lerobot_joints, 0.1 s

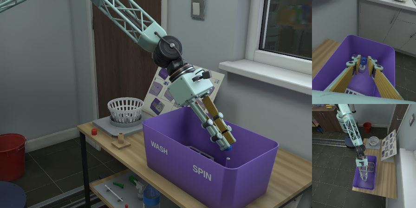R joints -12 63 65 -50 16 63, 1232 187 186, 68 -7 -73, -11 -99 0, 28. Torso joints 139. Base. Camera 1551 -757 691, -48 79 -37, 85 52 1
{"j1.pos": -12.2, "j2.pos": 63.0, "j3.pos": 65.4, "j4.pos": -50.4, "j5.pos": 15.9, "j6.pos": 63.2, "grip.pos": 16, "t1.pos": 139.5, "forward.pos": 0.0, "left.pos": 0.0, "turn_left.pos": 0.0}

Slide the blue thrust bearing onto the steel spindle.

{"j1.pos": -12.3, "j2.pos": 64.6, "j3.pos": 65.0, "j4.pos": -58.6, "j5.pos": 14.8, "j6.pos": 71.6, "grip.pos": 0, "t1.pos": 139.6, "forward.pos": 0.0, "left.pos": -0.1, "turn_left.pos": 0.0}
